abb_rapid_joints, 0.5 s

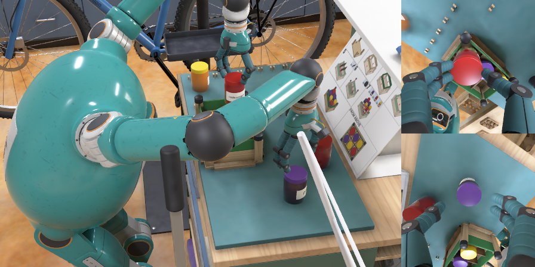R joints 139 76 -104 96 -64 87 13, 513 -256 1030, 0 0 -100, -87 -50 0, 77, tips 0 -48 145, 12 46 146, -12 46 146. L joints 147 58 -94 106 -55 85 22, 416 66 1072, -1 0 -100, 61 -79 0, 45, tips 0 31 145, 12 -31 146, -12 -32 146. Torso joints 411. Base. Camera 178 -1278 1935, 8 78 -62, 99 -13 -4
T_ROB_R: MoveAbsJ [139.1,76.2,-104.3,95.8,-63.6,86.8,13.2], vmax, fine, tool0;
T_ROB_R: g_MoveTo 76.8;
T_ROB_R: Set_thumb [0.0,-47.7,145.2];
T_ROB_R: Set_index [11.5,46.3,146.4];
T_ROB_R: Set_middle [-11.5,46.1,146.5];
T_ROB_L: MoveAbsJ [146.9,57.8,-94.3,106.0,-54.5,84.9,21.9], vmax, fine, tool0;
T_ROB_L: g_MoveTo 45.3;
T_ROB_L: Set_thumb [0.0,30.5,144.6];
T_ROB_L: Set_index [11.5,-31.5,146.0];
T_ROB_L: Set_middle [-11.5,-32.4,146.4];
Set_torso [411.0];
Set_base [0.0,0.0,0.0];

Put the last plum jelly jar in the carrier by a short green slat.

T_ROB_R: g_MoveTo 77.3;
T_ROB_R: Set_thumb [0.0,-47.2,145.3];
T_ROB_R: Set_index [11.5,46.7,146.4];
T_ROB_R: Set_middle [-11.5,46.0,146.4];
T_ROB_L: MoveAbsJ [144.7,57.8,-95.0,108.6,-57.0,82.0,23.3], vmax, fine, tool0;
T_ROB_L: g_MoveTo 30.9;
T_ROB_L: Set_thumb [0.0,0.9,133.7];
T_ROB_L: Set_index [11.5,-7.7,139.1];
T_ROB_L: Set_middle [-11.5,-7.6,139.5];
Set_base [-0.1,0.2,0.0];
